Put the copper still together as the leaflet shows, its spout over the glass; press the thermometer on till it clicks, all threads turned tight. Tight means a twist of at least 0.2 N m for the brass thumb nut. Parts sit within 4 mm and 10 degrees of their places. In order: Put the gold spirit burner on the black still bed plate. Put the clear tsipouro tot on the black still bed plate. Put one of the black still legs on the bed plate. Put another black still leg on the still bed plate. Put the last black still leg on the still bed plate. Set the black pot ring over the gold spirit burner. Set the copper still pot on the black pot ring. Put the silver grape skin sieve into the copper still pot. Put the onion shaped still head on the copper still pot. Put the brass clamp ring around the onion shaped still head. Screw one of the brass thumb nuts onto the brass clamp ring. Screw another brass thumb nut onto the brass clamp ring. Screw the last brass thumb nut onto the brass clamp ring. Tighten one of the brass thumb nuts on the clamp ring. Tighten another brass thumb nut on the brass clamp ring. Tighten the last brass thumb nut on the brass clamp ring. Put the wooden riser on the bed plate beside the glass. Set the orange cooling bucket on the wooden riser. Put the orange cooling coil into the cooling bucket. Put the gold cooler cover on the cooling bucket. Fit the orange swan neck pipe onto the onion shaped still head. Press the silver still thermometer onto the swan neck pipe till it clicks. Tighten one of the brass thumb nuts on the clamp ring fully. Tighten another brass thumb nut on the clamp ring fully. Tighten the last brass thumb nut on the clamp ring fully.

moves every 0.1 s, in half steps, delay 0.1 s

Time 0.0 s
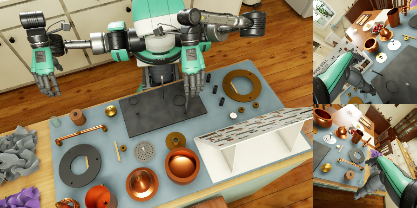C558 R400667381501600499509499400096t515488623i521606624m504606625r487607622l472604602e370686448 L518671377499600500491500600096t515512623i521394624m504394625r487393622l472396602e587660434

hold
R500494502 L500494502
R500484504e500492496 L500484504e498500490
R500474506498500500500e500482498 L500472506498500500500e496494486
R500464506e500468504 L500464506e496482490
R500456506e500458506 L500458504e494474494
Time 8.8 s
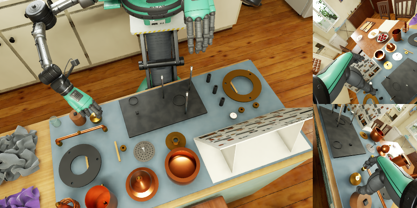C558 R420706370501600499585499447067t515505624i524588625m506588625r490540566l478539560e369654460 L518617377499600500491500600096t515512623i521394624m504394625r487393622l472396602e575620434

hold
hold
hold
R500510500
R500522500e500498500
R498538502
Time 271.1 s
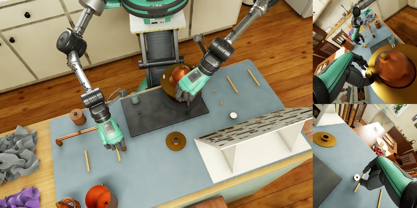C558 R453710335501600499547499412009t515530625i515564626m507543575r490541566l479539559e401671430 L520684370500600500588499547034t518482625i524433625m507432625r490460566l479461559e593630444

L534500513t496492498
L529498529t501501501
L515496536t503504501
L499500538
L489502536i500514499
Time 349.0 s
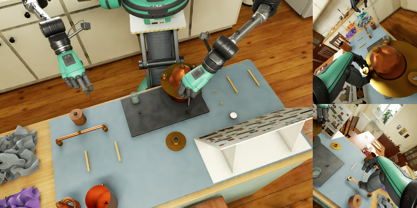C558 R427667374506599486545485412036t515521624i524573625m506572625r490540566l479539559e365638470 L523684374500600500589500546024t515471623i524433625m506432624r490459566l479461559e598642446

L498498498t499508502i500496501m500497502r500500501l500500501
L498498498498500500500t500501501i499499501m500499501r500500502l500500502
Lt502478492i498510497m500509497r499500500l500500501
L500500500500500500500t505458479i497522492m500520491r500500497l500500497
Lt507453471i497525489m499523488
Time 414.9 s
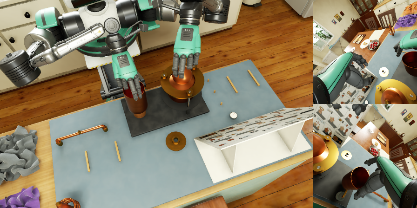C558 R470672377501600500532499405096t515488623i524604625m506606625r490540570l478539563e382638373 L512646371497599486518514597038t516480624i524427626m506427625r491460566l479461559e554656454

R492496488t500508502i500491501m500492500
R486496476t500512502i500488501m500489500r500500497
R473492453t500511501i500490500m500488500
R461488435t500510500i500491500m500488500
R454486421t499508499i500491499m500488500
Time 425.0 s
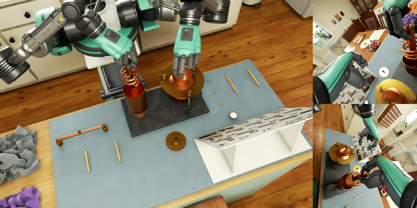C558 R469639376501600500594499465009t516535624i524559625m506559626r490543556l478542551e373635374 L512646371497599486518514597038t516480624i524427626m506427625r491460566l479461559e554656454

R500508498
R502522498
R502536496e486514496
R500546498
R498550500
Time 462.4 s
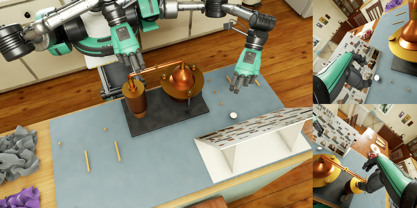C558 R474645380509600500535496406043t515518624i523576625m506576625r490540566l478540560e384620383 L565680376499600494543506590050t515485624i523421626m506420625r491460566l479461559e557665475

R408498474492464502500e390542486 L512574476502532498500
R410500476492466500500e390548496 L510556482502524498500
R408500476492466500500 L506546486502520498500
R408498476492466502500 L506548486504518498500
R414498476492468502500 L510560482504524496500
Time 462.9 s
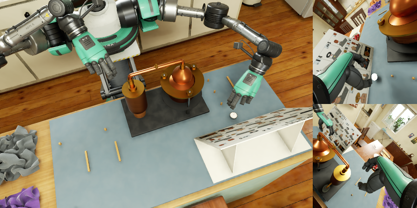C558 R449645373511599494564489424043t515518624i523576625m506576625r490540566l478540560e353632381 L568698371499600497565503576050t515485624i523421626m506420625r491460566l479461559e556670464

R426500479492472502500 L512572478504528496500
R446500485496478500500 L510560482504524498500
R468500491498486500500 L506536488502516498500
R486498496 L504516496
R496498500
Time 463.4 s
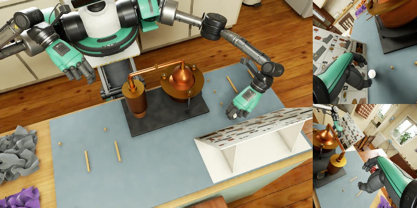C558 R434645368512599490578485439043t515518624i523576625m506576625r490540566l478540560e336643386 L570713367500600501578499562050t515485624i523421626m506420625r491460566l479461559e552674451

L502500502500500500500
L500498500
R500500500
hold
hold
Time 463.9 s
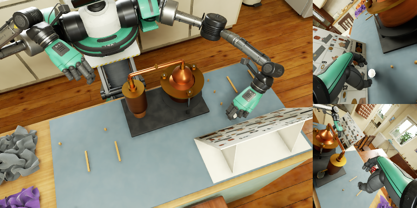C558 R434644368512599491577485439043t515518624i523576625m506576625r490540566l478540560e335644386 L571713367500600501579499562050t515485624i523421626m506420625r491460566l479461559e552674451

hold
L500512500
L498524502
L498538502
L500544502
L500534500
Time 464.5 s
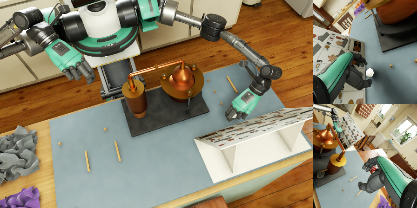C558 R434644368512599491577485439043t515518624i523576625m506576625r490540566l478540560e335643386 L570718367501600501578499562050t515485624i523421626m506420625r491460566l479461559e552676451

L500518500
L498506500
hold
hold
hold
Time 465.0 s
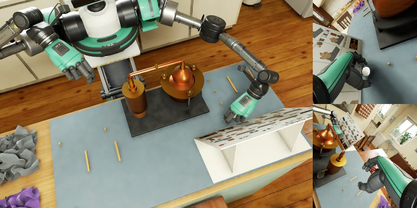C558 R434644368512599491577485439043t515518624i523576625m506576625r490540566l478540560e335643386 L570723367500600501578499562050t515485624i523421626m506420625r491460566l479461559e552678452

Lt500494500i500505500m500505500
hold
Li500505500m500505500
Lt500496500i500506500m500505500
Lt500497500i500506500m500505500
Lt500497500i500506500m500505500
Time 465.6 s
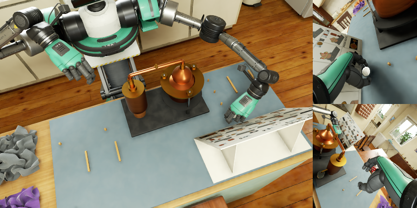C558 R434644368512599491577485439043t515518624i523576625m506576625r490540566l478540560e335643386 L570723367501600501578499562036t515479624i523428626m506428625r491460566l479461559e552678452

Lt500497500i500506500m500505500
Lt500496500i500506500m500505500
Lt500496500i500503500m500505500
Lt500501500i500500499m500505500
Lt501499499i500503499m500501499
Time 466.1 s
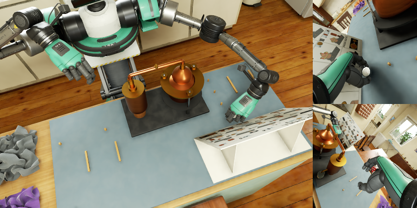C558 R434644368512599491577485439043t515518624i523576625m506576625r490540566l478540560e335643386 L570723367501600501578499562027t515477625i524434626m506434626r491460566l479461559e552678452

Lt501493499i500506499m500502499r500500499
Lt501487498i499507499m500503498r500500497l500500497
Lt501486497m500504498
Li499507498m500505498r500500497l501500497
L500500500r499500497l501499498
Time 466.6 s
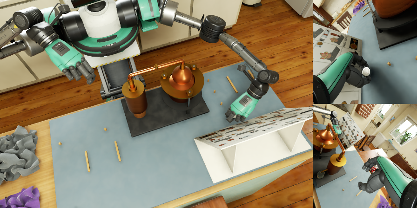C558 R434644368512599491577485439043t515518624i523576625m506576625r490540566l478540560e335643386 L570723367501600501578499562025t514476624i524435626m506435625r491460563l479461557e552678452

Lt501488498i499508498l501499498
Lr500500497l500500498
Ll500500498
L500496500t502487497r500499497l500500498
L500488500l500499498
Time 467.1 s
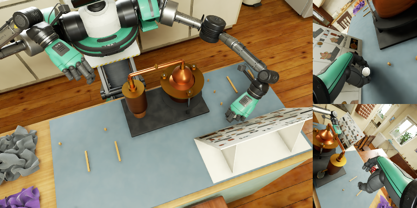C558 R434644368512599491577485439043t515518624i523576625m506576625r490540566l478540560e335643386 L570723367500600501578499562025t514476624i524436626m506435625r490460560l479460553e552678451

L496470502t503486497r500499498
L486450504500498500500i498508498r500499498l500499499
L474432507500496500500l500499499
L460418509500494500500e513474532
L450410511500492500500i499509497r499499499
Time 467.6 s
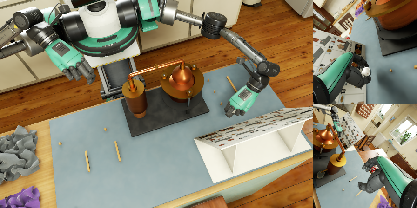C558 R434644368512599491577485439043t515518624i523576625m506576625r490540566l478540560e335643386 L566711368501600500577499564025t515476624i524435626m506435625r490458557l478458551e553675454

L444408513500490500500
L444406513500490500500
L442406513500492502500
L442406513500492502500
L442408513500490502500
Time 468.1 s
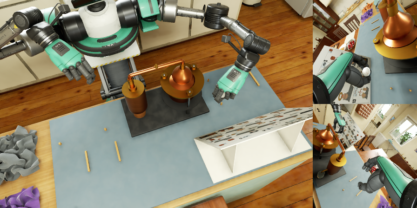C558 R434644368512599491577485439043t515518624i523576625m506576625r490540566l478540560e335644386 L551685371501600500571500570025t515476624i524436626m506435625r490457556l478458551e556669461

L442408513500490502500
L442406513500490500500e498470488
Re496496504 L442406511500490500500e494468478
L442408511502492502500e491468470
L440410513500492502500e491464474
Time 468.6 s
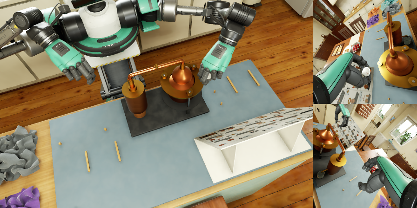C558 R434644368512599491577485439043t515518624i523576625m506576625r490540566l478540560e335643386 L535659374500600500564500576025t515476624i524436626m506435625r490457556l478458551e555662458

L438418515500490500500
L430434515500490500500
L418454516500492500500
L408476520500492500500
L402490522500492502500
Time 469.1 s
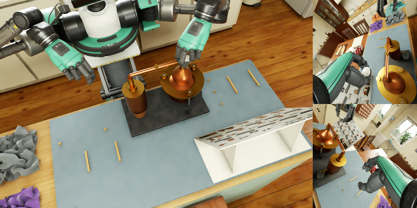C558 R434644368512599491577485439043t515518624i523576625m506576625r490540566l478540560e335643387 L515642378500600500558500582025t515476624i524436626m506435625r490457556l478458551e552653451

L404500520500492502500
L416508516500492500500
L438512513500494500500
L464512507
L484510504
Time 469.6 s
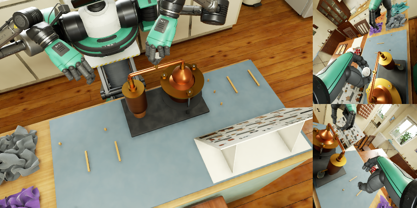C558 R434644368512599491577485439043t515518624i523576625m506576625r490540566l478540560e335643387 L493643383500600499552500585025t515476624i524436626m507435625r490457556l478458551e550652447

Le502496506
hold
hold
hold
hold
L500502500502500502500
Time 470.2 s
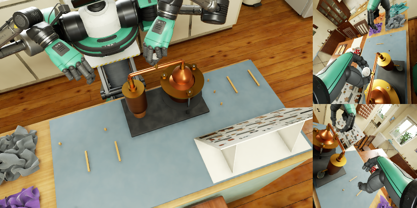C558 R434644368512599491577485439043t515518624i523576625m506576625r490540566l478540560e335643387 L492644383500600500552500585025t515476624i524436626m506435625r490457556l478458551e551651447

L500506500
L500510498504500504500
L500512498504500504500
L500512498i498510497m500504499
L500510500502500502500
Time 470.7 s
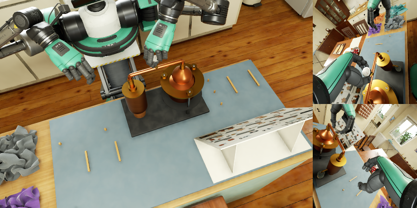C558 R434644368512599491577485439043t515518624i523576625m506576625r490540566l478540560e335643387 L492647383497600502552500585025t515476624i524436626m507435625r490457556l478458551e551653447

L500508502
L500504502
L500502500
hold
hold
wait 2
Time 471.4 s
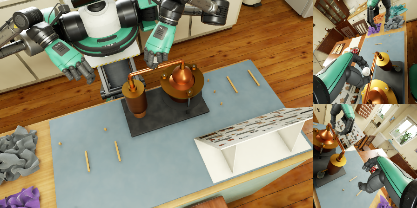C558 R434644368512599491577485439043t515518624i523576625m506576625r490540566l478540560e335643387 L492648383496600503552499585025t515476624i524436626m507435625r490457556l478458551e551654448

L500502500
hold
L500504500
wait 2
L500504500t502489498i499507498m500503500
Lt501496500i500502500m500501500
Lt500501500i500499500m500499500
Lt500501500i500499500
Lt500502500i500498500m500498500
Lt500502500i500498500m500497500
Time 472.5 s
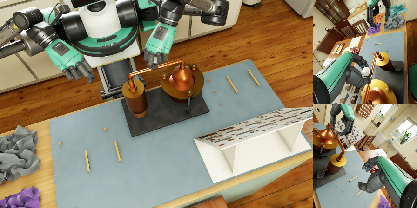C558 R434644368512599491577485439043t515518624i523576625m506576625r490540566l478540560e335643387 L492649383496600503552499585028t515478625i524434626m507434625r490457556l478458551e551654448

Lt500505500i500493500m500493500r500501501l500501501
Lt500506500i499490500m500491500r501503503l500500503
Lt500504500r500502506l500501504
Ll501503504
Lr500500503l501502505
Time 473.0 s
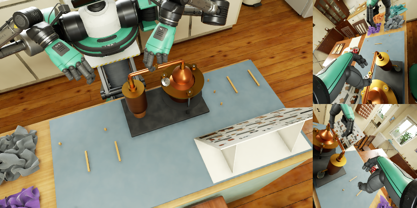C558 R434644368512599491577485439043t515518624i523576625m506576625r490540566l478540560e335643387 L492649383496600503552499585044t515483625i524424626m507425626r490460560l478459554e551654448

Lr500500502
Lt500499500r500500502
Lr500500502l500500502
Lr500500502
Lr500500502
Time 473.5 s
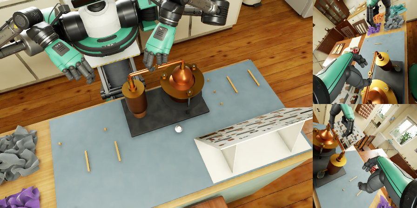C558 R434644368512599491577485439043t515518624i523576625m506576625r490540566l478540560e335643387 L492649383496600503552499585044t515483625i524423626m507424626r490460564l478461559e551654448

hold
hold
hold
hold
hold
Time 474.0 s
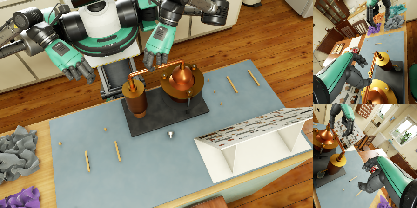C558 R434644368512599491577485439043t515518624i523576625m506576625r490540566l478540560e335643387 L492649383496600503552499585044t515483625i524423626m507424626r490460566l478461560e551654448

hold
hold
hold
hold
hold
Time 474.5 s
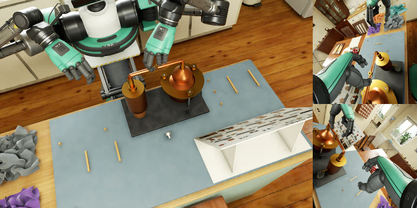C558 R434644368512599491577485439043t515518624i523576625m506576625r490540566l478540560e335643387 L492649383496600503552499585044t515483625i524423626m507424626r490460566l478461560e551654448

hold
L500494500
L500486500
L500478496
L500472490
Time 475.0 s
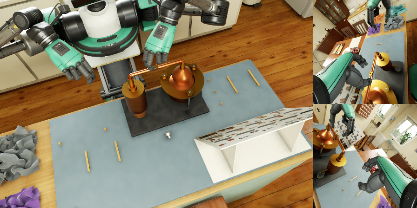C558 R434644368512599491577485439043t515518624i523576625m506576625r490540566l478540560e335643387 L492647382496600503552499585044t515483625i524423626m507424626r490460566l478461560e551653447

L502474478
L503476464
L503482458
L503488456
L503492466
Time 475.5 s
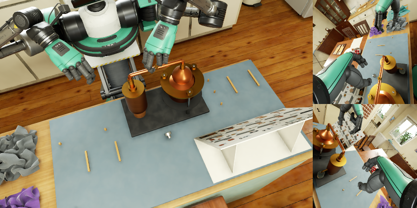C558 R434644368512599491577485439043t515518624i523576625m506576625r490540566l478540560e335643387 L492641374496600503552499585044t515483625i524423626m507424626r490460566l478461560e547650441

L502496480
L502498492
hold
hold
hold
hold
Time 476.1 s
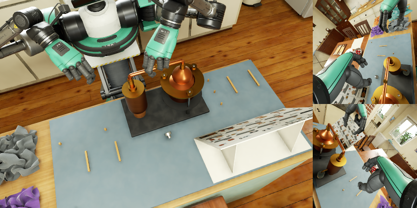C558 R434644368512599491577485439043t515518624i523576625m506576625r490540566l478540560e335643387 L493640370497600503552499585044t515483625i524423626m507424626r490460566l478461560e545649437

Rt500499500i500502500m500499499
Rt500493501i499509502m500490495
Rt500482501i496519501m499477480
Rt500475500i494524499m500471462
Rt500477498i494520497m501479458
Ri495511497m501491475
Rm501497490
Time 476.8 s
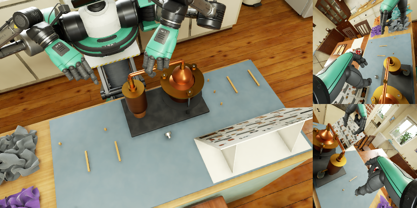C558 R434644368512599491577485439065t515493625i518602625m506545588r490540566l478540560e335643387 L493640370496600503552499585044t515483625i524423626m507424626r490460566l478461560e545649437

Rm500500495
Rm500500495
R506504498500496500500t500510502i500495502 L506500504498500500500
R514514494500492500500t500516502i500489502m500500499 L518502510496502502500
R532530489502484500500t500515501i500489501 L538506521492508504500
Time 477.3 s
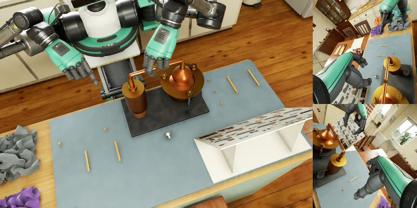C558 R434645368512599491578485439069t515490623i515605624m506544574r490540566l478540560e335643386 L493640370497600502552500585044t515483625i524423626m507424626r490460566l478461560e545649438

R552546481504476498500t500511500i500488500 L561510531488514508500
R569560475504470498500t500509500i500489500 L583514540486516512500e540534581
R577568472504464498500t500505500i500488500 L595516548484518512500e538536595
R579570472504462496500t500505500i500495500 L597516552482518512500
R577574472506462496500i500496500 L597518550482520512500
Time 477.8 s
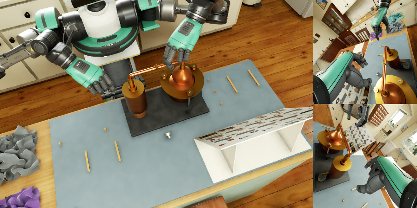C558 R449658362514599497590486459040t515509625i515585626m506544574r490540566l478540560e343649379 L511643379488599491562514578044t515483625i524423626m507424626r490460566l478461560e554657455

R577572472506464496500t500503500i500497500e559534469 L593514546484520512500
R579572470504464496500t500503500 L585514544486518512500
R581572470504462496500t500499500i500499500 L569512535488514510500
R581572470504462496500t501512498i501487498m500500498r500500499l501500499 L548508523492508506500
R579572470504464496500t500501500i500499500m500499500r500499500l500499500 L526504513496504502500
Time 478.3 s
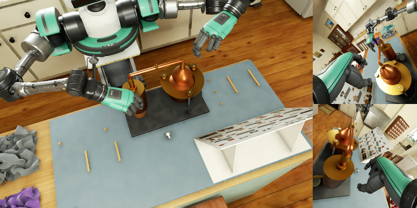C558 R471678355516598508599485492034t515513625i515580625m506544574r490540566l478540560e362660371 L534647391475595479570532563044t515483625i524423626m507424626r490460566l478461560e557663476

R579572470506464496500t500511499i500490499m500500499r500500499l500500499 L510502504
R575570471506464496500t499496501i499506501m500500501r500500501l500500501
R573564473504466498500t500496500
R558552479502472498500t500494500
R540534487500482498500
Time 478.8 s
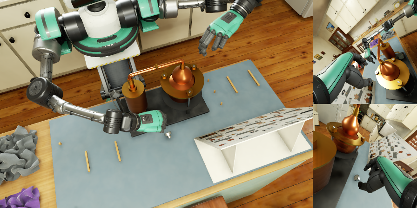C558 R492698347514597518595482525028t515517625i515577625m506543574r490540566l479539560e392670370 L538648392474594478571534561044t515483625i524423626m507424626r490460566l478461560e557663478

R520518492500490498500i500501500r500500499
R506506496
hold
L498500500
hold
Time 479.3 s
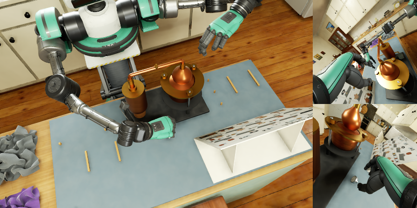C558 R498703345513597521592481534031t515514624i515579626m506543574r490540566l479539560e404671373 L538648392474594478571534561044t515483625i524423626m507424626r490460566l478461560e557663478

hold
hold
R500508502
R502520504498500500500
R502536508498500498500
R504546508e492520500
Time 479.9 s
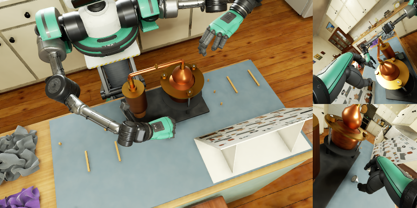C558 R498705345513597520592481534032t515514624i515579626m506543574r490540566l479539560e404672373 L538648392474594478571534561044t515483625i524423626m507424626r490460566l478461560e557663479

R506550510
R506548510
R504544510
R504536508
R504524506
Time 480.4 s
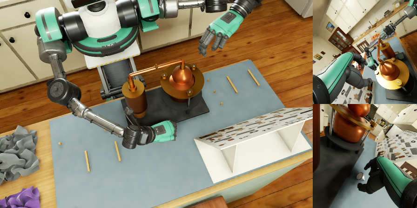C558 R499718348514597519592480534032t515514624i515579626m506543574r490540566l479539560e403678374 L538648392474594478571534561044t515483625i524423626m507424626r490460566l478461560e557663479

R502514502
hold
hold
hold
Rt500505500i500495500
hold
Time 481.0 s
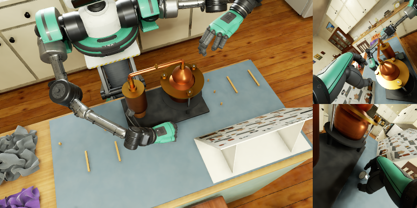C558 R500722348514597519592480534032t515514624i515579626m506543574r490540566l479539560e403680375 L538648392474594478571534561044t515483625i524423626m507424626r490460566l478461560e557663479

Rt500505500i500494500
Rt500504500i500494500
Rt500504500i500494500
Ri500494500
Rt500504500i500494500
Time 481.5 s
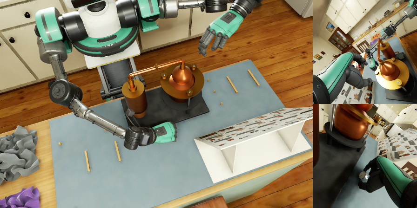C558 R500722348514597519592480534021t515521624i515571626m506543574r490540566l479539560e403680375 L538648392474594478571534561044t515483625i524423626m507424626r490460566l478461560e557663479

Rt499504500i500494500
Rt500504500
Rt500503499i501494498l500500499
Rt501508498i502490497m500500497r500500498l500500497
Rt501513497i502486496r500500497l501500497
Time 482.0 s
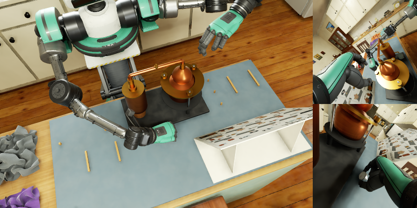C558 R500722348514597519592480534016t515523625i515566626m506543574r490540566l479539560e403680375 L538648392474594478571534561044t515483625i524423626m507424626r490460566l478461560e557663479

Ri501488497m500500497r500500497
Rt501514497i501487496m500500497r500500497l501501498
Rm500500497r500500497l500500498
Rm500500497r500500497l500500498
Rm500500497r500500497l500500498
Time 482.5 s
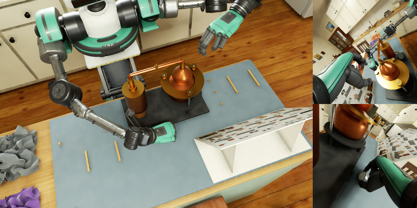C558 R500722348514597519592480534015t515523624i515565625m506544569r490540562l479540556e403680375 L538648392474594478571534561044t515483625i524423626m507424626r490460566l478461560e557663479

R500496500
R500492500i502488497m500500497r500501497l500501498
R498482500
R496470496m500500497l500501498
R494458492
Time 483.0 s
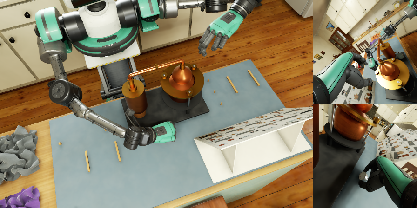C558 R500720348514597519592480534015t515524624i515565626m507544565r490541558l479541553e403679374 L538648392474594478571534561044t515483625i524423626m507424626r490460566l478461560e557663479

R494450492i502487496m500501498r499501499
R494448492
R492448490
R494458492r500502499l500501499e500472496
R496472494
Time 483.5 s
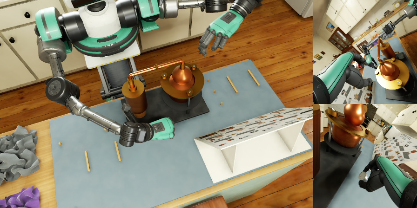C558 R498708346514597519592480534016t515524624i515565625m507545563r490542556l478541552e402674373 L538648392474594478571534561044t515483625i524423626m507424626r490460566l478461560e557663479

R498484496
hold
hold
hold
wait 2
R498490504502502500500
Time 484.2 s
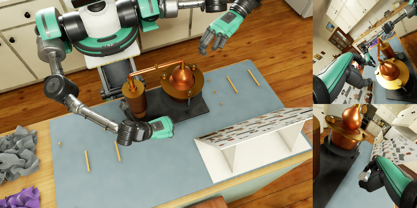C558 R498703345514597519592480534016t515524624i515565625m507545563r490543556l478542551e403671373 L538648392474594478571534561044t515483625i524423626m507424626r490460566l478461560e557663479

R498478508508504502500
R498460512514506504500
R498446516520510504500
R496436520524512506500
R496432522528514507500
